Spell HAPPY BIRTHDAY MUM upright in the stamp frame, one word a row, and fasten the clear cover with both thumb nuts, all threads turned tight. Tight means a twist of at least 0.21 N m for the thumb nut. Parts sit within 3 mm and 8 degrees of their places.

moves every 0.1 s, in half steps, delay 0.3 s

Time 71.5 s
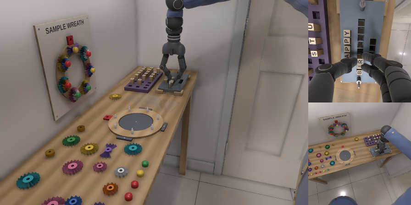C526 R524602535503600504595499469009t500484676i515515678m485515678e628491523

hold
hold
Rm500501500
R501496497t500499500m500501500
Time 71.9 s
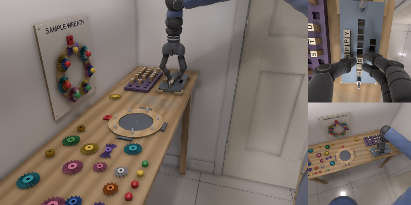C526 R524602535503600504595499469013t500481676i515518678m485517678e628491523

Ri500501500m500501500
Rt500499500m500501500
Rm500501500
R501492497
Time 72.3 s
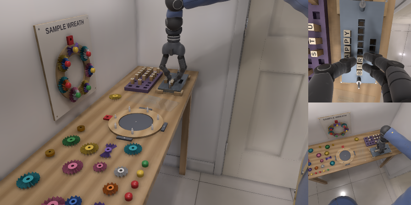C526 R524602535503600504595499469014t500481676i515518678m485518678e628491523

R499480498
R492472503t500499500
R476474515498500501500e472488493
R460484530
R444492544498498501500
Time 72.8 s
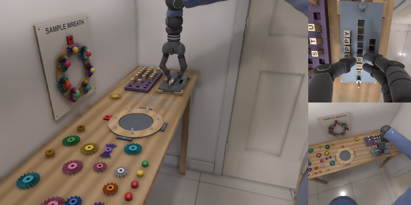C526 R524601535503600504595499469016t500480676i515519678m485519678e628490523

R434498552496498501500
R434496552
R439498548499498503500
R450500538e438510487
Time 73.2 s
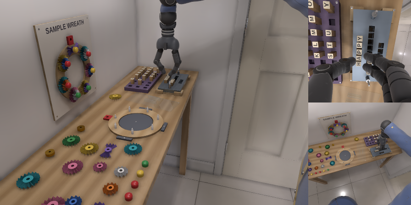C526 R515597541502600502595499470017t500479676i515519678m485519678e619488521

R464506528
R480508516
R493510505501500502500
hold
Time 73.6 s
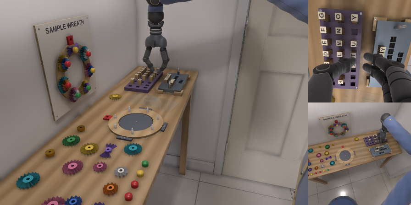C526 R501598552502600500596498471017t500479676i515519678m485519678e603490518

R499498498
R499496496
hold
R501498497
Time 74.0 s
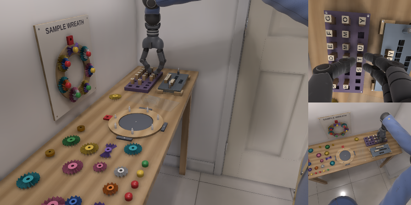C526 R498600554501600500596499471017t500479676i515519678m485519678e600491518

R501504497
R501512497
R501514497
R499510498t500504500i500495500m500495500
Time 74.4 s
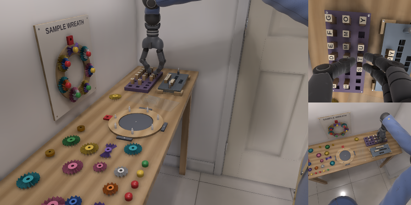C526 R498601554501600500596499471017t500479676i515519678m485519678e600491518

R499504498
R501500497t500504500m500495500
R501498497t500499500i500495500m500499500
Rt500502499i500499499m500498499
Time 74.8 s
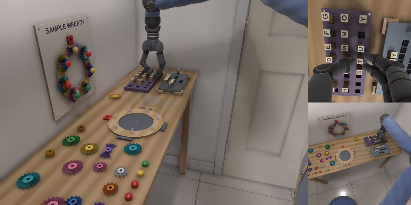C526 R498604554501600500596499471015t500480676i515518678m485518678e599493518

Rt500505498i500497498m500496498
R499492498
R499474498t500504499i500498499m500497499
R502456495
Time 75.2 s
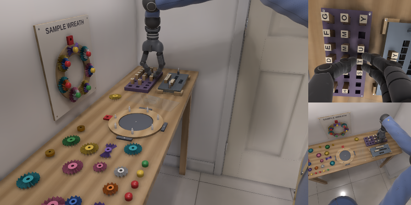C526 R498604555501600500596499471010t500481676i515514678m485515678e599493518

R508446493
R519448489499500503500
R546466474496500506500
R572484463495500508500e603502524
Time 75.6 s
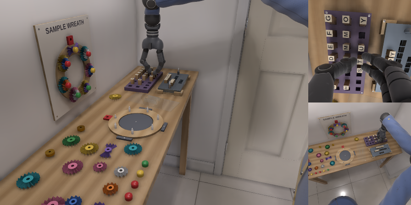C526 R498600554501600500596499471009t500483676i515514677m485515678e600491518

R587494457492500512500t500504499m500496499e625512526
R586496455490500512500t500505498i500497499e626526524
R575500460492500512500e611530517
R558502468494500507500t500505498m500495498
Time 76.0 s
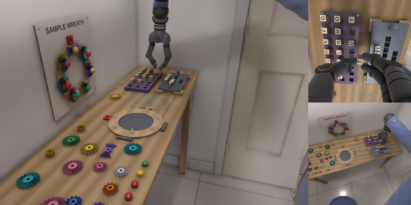C526 R508593550496600498596503471009t500483676i515514677m485515678e616488521

R538510477495500504500
R521520488
R511522494
R503516497498498501500
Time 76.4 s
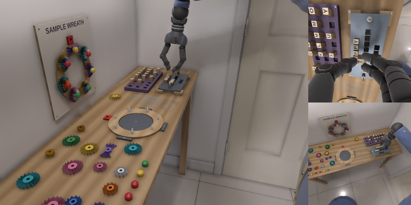C526 R523593542488599493595509470008t500483676i515514677m485515678e640493524

hold
hold
R500496496
R500500496501500502500
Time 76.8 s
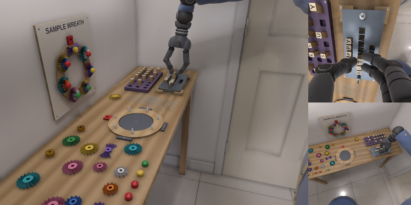C526 R526598541487599492595510471008t500483676i515514677m485515678e644496525

R501506497501496504500
R503508497502494506500
R502506495502496506500
R500506496
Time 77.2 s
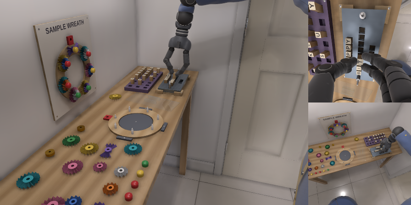C526 R527598540487599491595510471008t500483676i515514677m485515678e645496525

R499504496
R499504496
R502502499
R504500500
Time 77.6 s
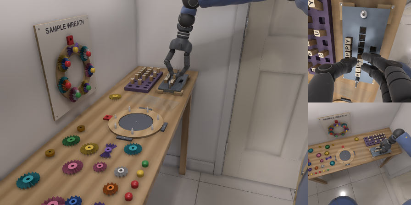C526 R527601540484598492596514474008t500483676i515514677m485515678e648498526

R501498497504500494500
R493498492509500484500
R488498490513500478500
R488498492514500480500t500504499i500498500e426470491
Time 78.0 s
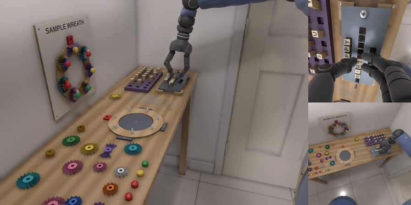C526 R527602540484598492596514474008t500483676i515514677m485514678e648499526

R495496493508500486500t500502499i500499500m500498499e450478493
R500496496504500494500t500499500i500501500m500501500
R501498497t500498500i500502500m500502500
Rt500498500i500503500m500502500
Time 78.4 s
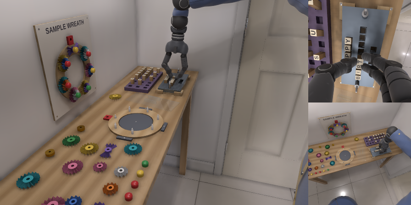C526 R525602540497600500597503475008t500483676i515514677m485514678e635493524

hold
Rm500501500
Ri500501500m500502500
Rt500499500i500501500
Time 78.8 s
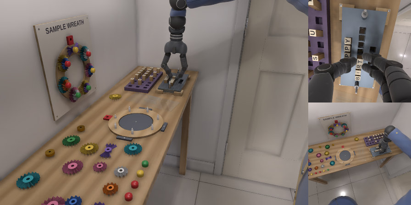C526 R525602539499600502597501475012t500481676i515516678m485516678e632492524

Ri500502500
hold
hold
R499482496
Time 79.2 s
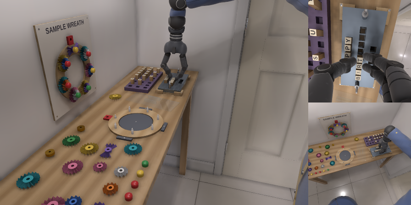C526 R525602539499600502597501475014t500481676i515517678m485518678e632492524

R492470495
R470474494
R446484492499502498500
R426492489
R412496488500502500500
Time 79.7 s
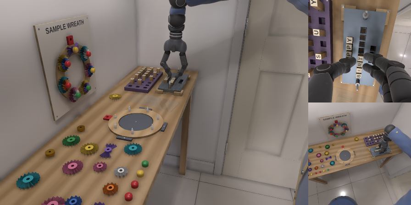C526 R524599539499600502597501475016t500480676i515519678m485519678e632490523

R408496487500502500500e403498480
R410496487500502500500e402498477
R412494486500502500500
R419498488500502500500
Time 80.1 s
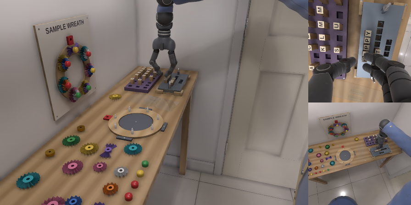C526 R509598537500600501596500473016t500480676i515519678m485519678e615489521

R433502491
R450504491501502502500
R472508493501502502500
R488510496
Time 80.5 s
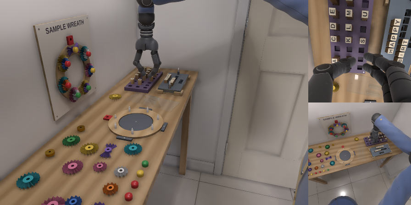C526 R489598535501600500596499472016t500480676i515519678m485519678e594488515

R497506497
hold
R501496497
hold
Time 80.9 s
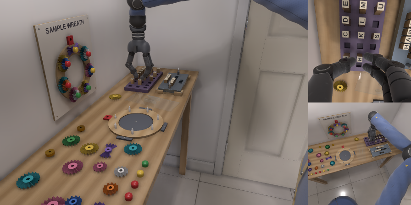C526 R481600534501600500596499471016t500480676i515519678m485519678e587491513

R501498497
R501506497
R501512497
R501512497
R501510497t500503501i500497501m500495500
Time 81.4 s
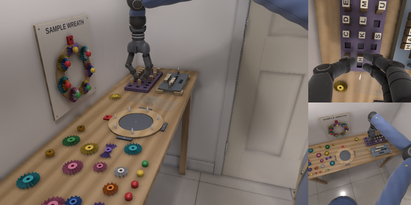C526 R481601534501600500596499471016t500480676i515519678m485519678e587491513

R501506497t500504501i500496501
Rt500504500i500495500m500495500
R499498498i500494500m500494500
Rt500503499i500498499m500498499
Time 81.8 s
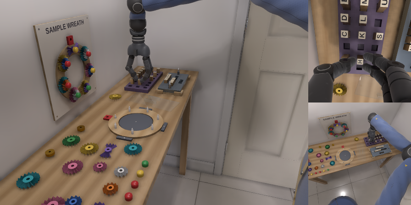C526 R481604534501600500596499471013t500481677i515518678m485517678e587493514

Rt500506498i500496498m500497498
R501492497t500508497i500496498m500496498
R501478497
R501462497i500495498
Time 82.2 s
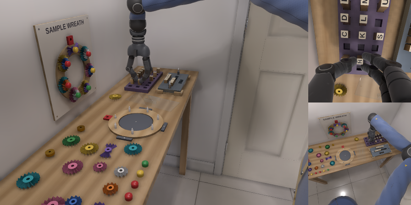C526 R481605534501600500596499471009t500483677i515515679m485514679e587493514

R504450499i500494498
R513448500t500506498e509476495
R536462504499500503500e538486509
R560480512496500506500e569498524
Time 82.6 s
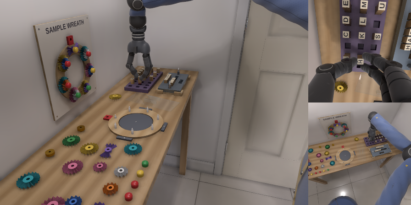C526 R481599534501600500596500471007t500484676i515516678m485513678e587491513

R584492518494502507500
R592494519494500507500
R594496518495500508500
R592496519495500508500
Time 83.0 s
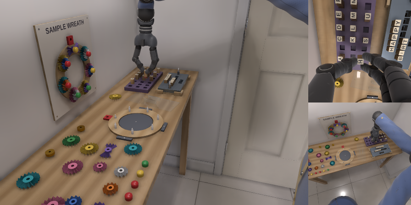C526 R491593536498600498596502471007t500484677i515515678m485513678e598487515

R591496520494500507500
R585498517496500506500
R571500514496500506500
R557502511e557514504
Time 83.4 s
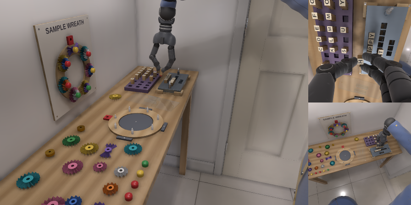C526 R512593541491599495595507471007t500484677i515515678m485513678e623490522

R536510506498500501500
R518516502498500501500
R508518499
R504514499
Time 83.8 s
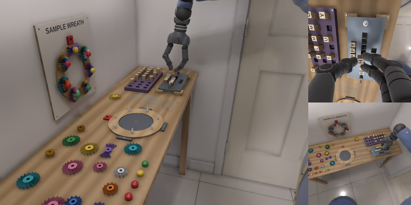C526 R526594545487599492595510470007t500484677i515515678m485513678e642494525

R501506497
hold
hold
hold
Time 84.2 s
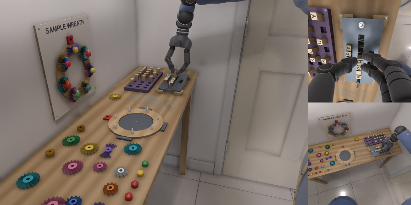C526 R528598545487599491595510470007t500484677i515515678m485513678e645497525

R500502496502502499500
R500506494504506500500
R498508494506506500500
R499506496504504499500
R499506496
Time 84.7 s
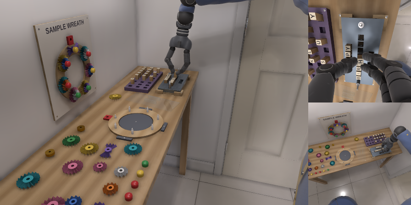C526 R528599545487599492595510469007t500484677i515515678m485513678e645497525

R500504496
R501502497
R504500499
R504500499
